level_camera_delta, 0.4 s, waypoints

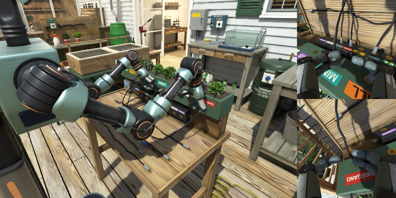R 228 437 699, 25 97 8, -24 -2 97, 24, tips 0 -21 129, 12 20 130, -12 20 130. L 7 449 982, 50 85 -18, -55 47 69, 23, tips 0 20 129, 12 -20 130, -12 -20 130. Base. Camera 629, -1 47 89, 100 3 0

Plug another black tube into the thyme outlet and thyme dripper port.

R483507486507534493499t500500500i500500500m500500500 L467471522500480506502t500501500i500499500m500500500 B500500500
